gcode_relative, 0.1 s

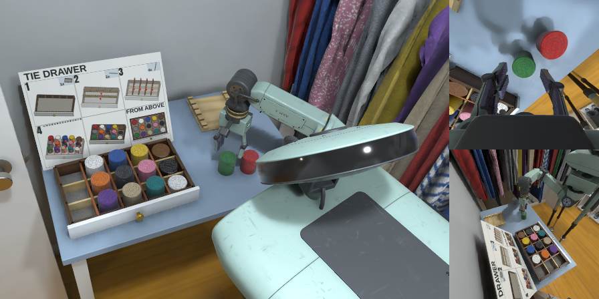R 577 -208 105, 0 0 -100, -91 -41 0, 62. Base. Camera -74 469 1056, 49 -50 -72, -61 -78 12

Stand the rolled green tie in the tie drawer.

G91 G1 X-0.2 Y-0.3 Z-3.6
